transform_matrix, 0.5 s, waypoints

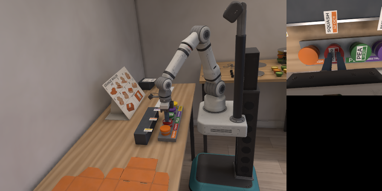R 325 351 79, 0 0 -100, 4 -100 0, 13. Base. Camera 47 1439 730, 32 -86 -39, -95 -29 -13
matrix: 0.999 0.043 0.003 0.325 0.043 -0.999 0.002 0.351 0.003 -0.001 -1.000 0.079; gripper: 0.013
base: 0.000 0.000 0.000

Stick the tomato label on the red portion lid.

matrix: 0.999 0.035 0.002 0.343 0.035 -0.999 0.000 0.352 0.002 0.000 -1.000 0.103
